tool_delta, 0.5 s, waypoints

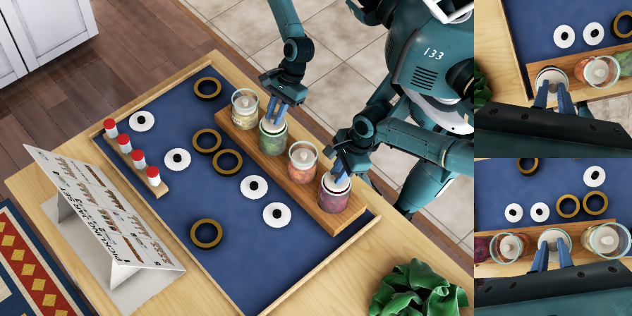R 66 1322 993, -29 91 -31, -73 0 68, 18. L 219 1321 809, -25 97 -7, -27 0 96, 18. Base. Camera 1497, -2 84 55, 100 2 0

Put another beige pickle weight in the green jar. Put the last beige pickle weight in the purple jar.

R484500534500500500490 L490500536500500500490 B500500500
